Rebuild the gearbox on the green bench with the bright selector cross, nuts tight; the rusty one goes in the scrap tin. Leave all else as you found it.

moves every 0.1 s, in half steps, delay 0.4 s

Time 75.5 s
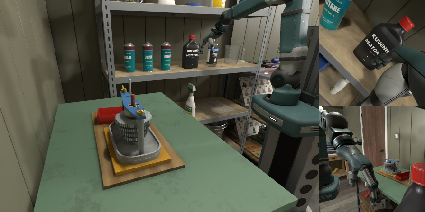C522 R578537566500600500453500588096t515488623i523605624m506606625e636466466

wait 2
Ri501500500
Ri502500500m501500500
Rm502500500
Rm502500500
hold
Ri501500500
hold
Rt500501500i501499500m500499500
R488500492500498500500t500511501i500485501m500488500
R468500480500494502500t500512501i500485501
R446498466498490502500t500515501i500487500m500488500
R426498453498486504500t500507500i500496500m500489500
R412500445498484504500t500506500i500496500m500495500
R408500441498484506500t500504500m500495500
R408498439498484506500t500505500i500497500m500499500
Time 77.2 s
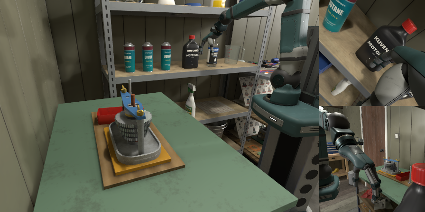C522 R575537564499600500451500587084t515497624i524593626m506597625e636466466

R409498437496484506500t500511500i500495500m500496500
R411498433496484504500t500503500i500498500m500498500
R413498429496484504500t500498500i500501500m500499500
R419498423496484506500
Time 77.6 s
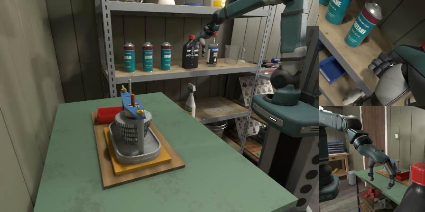C522 R558537553496600498442500581068t515505624i524587625m506589625e634466466

R425498417496484506500
R435498411496486506500
R441498406496486506500
R451498400494484504500
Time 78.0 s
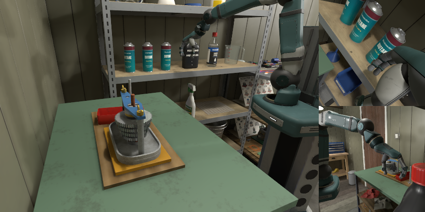C522 R540537540494600495432500573059t515511624i524585625m506586625e630466466

R461498396494484504500
R471498394494486504500
R481496392494486504500
R491498390496484504500
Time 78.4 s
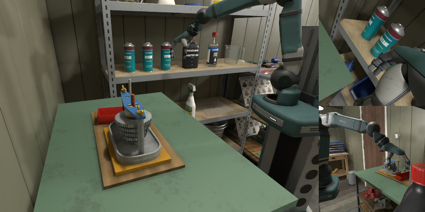C522 R526536521491599491424499565063t515508624i524586625m506586625e629467465

R501498388496484504500
R507498388494484502500
R509498390494484502500
R511498390494482502500
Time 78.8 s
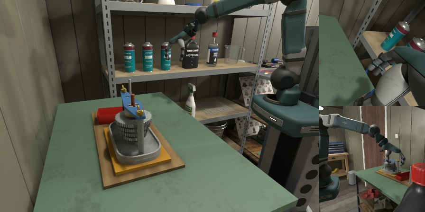C522 R520536499490599487417499556063t515508624i524586625m506586625e631466461

R513498390494482502500
R513498390494482500500
R511500392494482500500
R509498420496486500500
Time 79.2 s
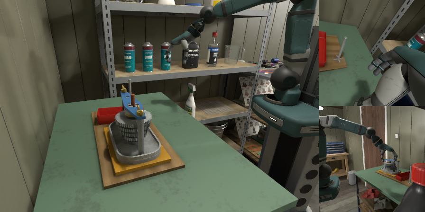C522 R521535476490598482411499546064t515508624i524586625m506586625e638465458

R504498460
R500500486498498500500
hold
hold
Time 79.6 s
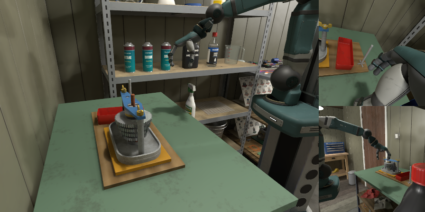C522 R524535454492597477406500533064t515508624i524586625m506586625e643465457

hold
R500500496
R502500484500496500500
R504500472498494500500
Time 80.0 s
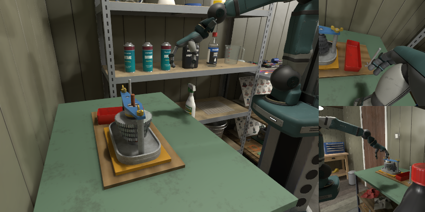C522 R525535449493597476405500530064t515508624i524586625m506586625e644465457

R504500470498494500500
hold
R500500494
hold
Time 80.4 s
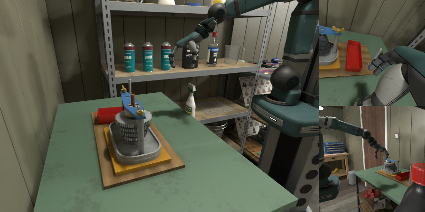C522 R525535447493597476404500529064t515508624i524586625m506586625e644465457

hold
R500500488498500502500
R500500474494500504500
R500500460490502506500
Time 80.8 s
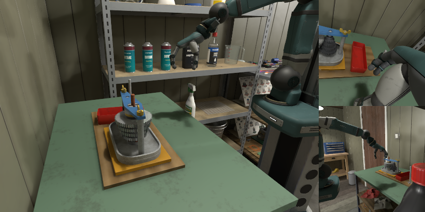C522 R526535443493597475404500527064t515508624i524586625m506586625e644465457

R500500448488502506500
R500500444486502506500
R500500442486502506500
R500500440484500504500
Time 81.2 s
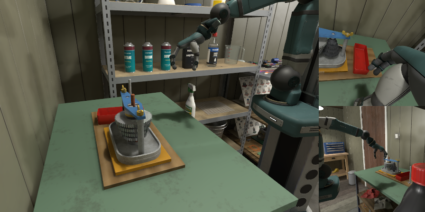C522 R526535439492596472404499527064t515508624i524586625m506586625e644465457

R501500438484500504500
R498502440484502504500
R500502440484502504500
R500502440484500504500
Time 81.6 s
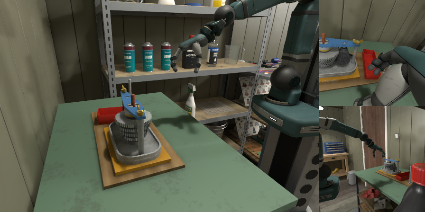C522 R526535427487592463404498528064t515508624i524586625m506586625e645465458

R500500444484500504500
R500500458488500502500
R500500470492500502500
R500500482494500502500
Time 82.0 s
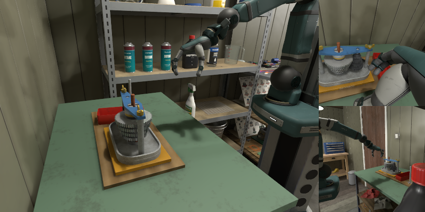C522 R525535414484587452404499529064t515508624i524586625m506586625e643465457

hold
R500500498
hold
hold
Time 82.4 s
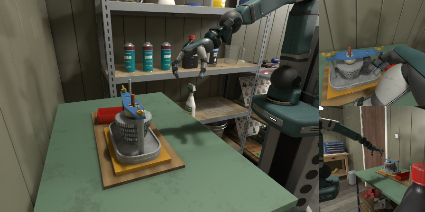C522 R525535406483582446404500530064t515508624i524586625m506586625e641465457

hold
R500496500
R500484500e500484500
R500466500e500466500
R500454500e500456500
R500448500e502456500
R500452500e502458500
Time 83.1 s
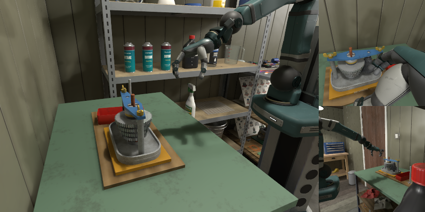C522 R525535405483582445405500530064t515508624i524586625m506586625e641465457

R500456500e500458500
R500460500e500458500
R500464500e498458500
R500476500e496462498
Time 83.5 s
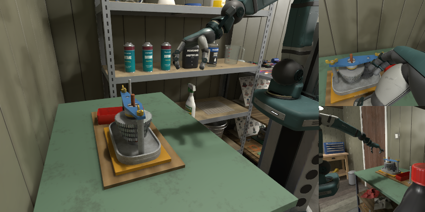C522 R525525405483582445404500530064t515508624i524586625m506586625e642457457

hold
R500498500
hold
hold
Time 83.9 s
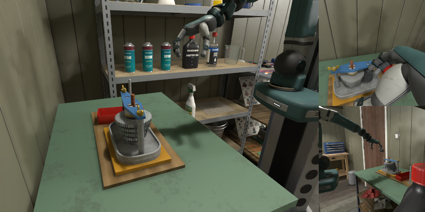C522 R525516405483582445404500530064t515508624i524586625m506586625e642448457

hold
R488504504504498500500t500505500i500495500m500495500
R474510506508496500500
R460516508512494500500i500495500m500495500
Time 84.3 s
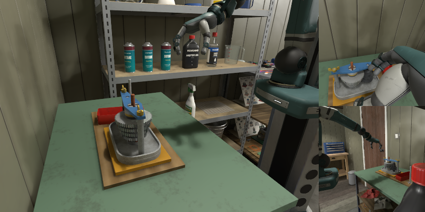C522 R525515405483582445404500530064t515508624i524586625m506586625e641445457

R450518510516492500500t500504500i500495500m500495500
R446520512518490500500t500504500
R444520512518490500500t500499500i500499500m501500500
R444520512516490500500t500506499i500497499m500497499
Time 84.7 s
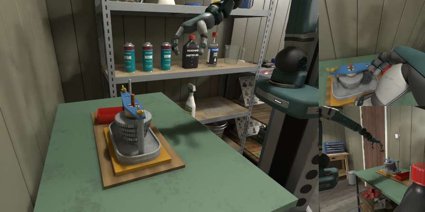C522 R523516406484583447404499528057t515511624i524583625m506583625e638445456

R444520512516490500500t500502500i500499500m500499500
R444520512518488498500t500506500i500497500m500496500
R442522514518488498500t500499500i500500501m500500501
R444522514516488500500t500499500m500501500
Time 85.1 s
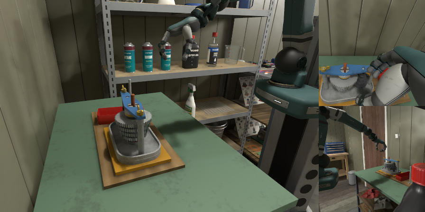C522 R511521408487590457402496521049t515514624i524578625m506578625e626447452

R444520512516488500500i500501500
R444520512516488500500
R444522512516488498500
R444522512516486498500
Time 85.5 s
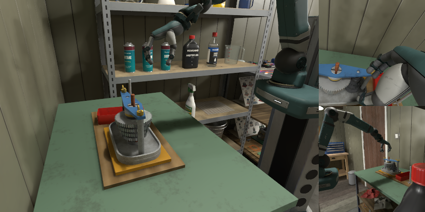C522 R499526411492595469401495512043t515518624i524576625m506576625e613450449

R444522512516486500500
R444522512514486500500
R446520512514486498500
R448520512514486498500
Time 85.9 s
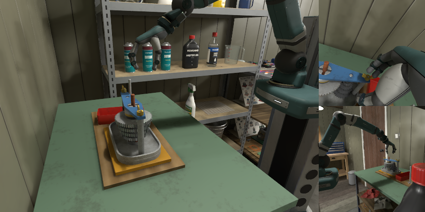C522 R487530413495598480400496501046t515516624i524577625m506578625e601456447

R452520510514486498500
R462516508510490498500
R472514506506492500500
R482518504504496500500
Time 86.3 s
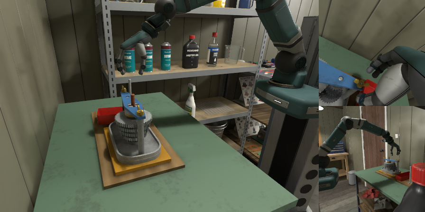C522 R475535416498600491401497490046t515516624i524577625m506578625e589465445

R492524502502498500500
R496518502
R500510502
hold
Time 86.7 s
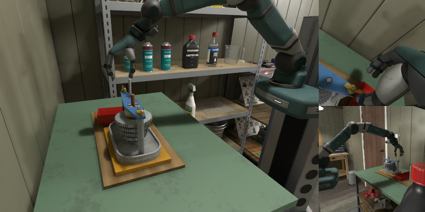C522 R466539418500600499402500482046t515516624i524577625m506578625e580473445

hold
hold
R496510500
R494522500
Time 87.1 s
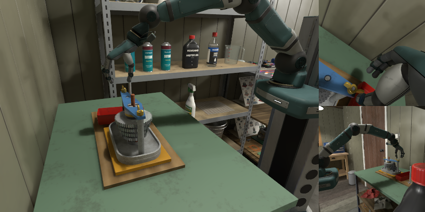C522 R465543418500600500402500481046t515516624i524577625m506578625e578475444

R496532500
R498534502
R490522506
R482510510500502500500
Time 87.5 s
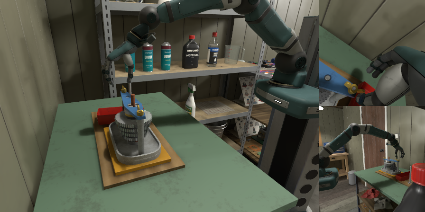C522 R465544418500600500402500481046t515516624i524577625m506578625e578475444

R478500506
R480500500
R480500494
R482500490500498500500
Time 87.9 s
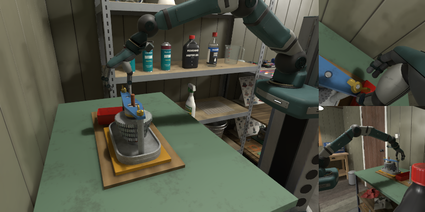C522 R463550419500600500402500481046t515516624i524577625m506578625e576478444

R484500486t500504500
R488500480500498500500
R494498474500496500500t501506500
R500500470500496500500t503506500
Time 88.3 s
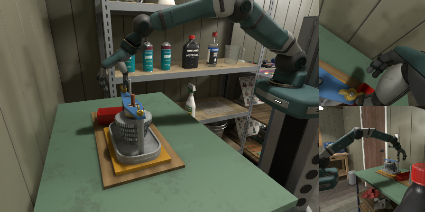C522 R459550418500600500402500482049t515513624i524577625m506578625e572482444

R510500470500496502500t506505500
R522500470500496502500t509504500
R536502482500498500500t511501501
R542502498
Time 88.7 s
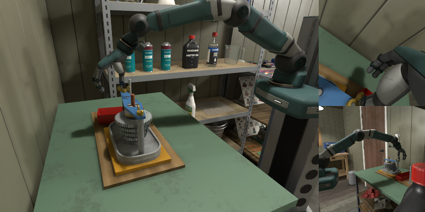C522 R457550414501600500402501479047t509515624i524577625m506578625e570486442

R538500520500502500500t506495501
R524500538500506500500t502494501
R502500546500508498500t500493500
R480500542500508498500t497494500
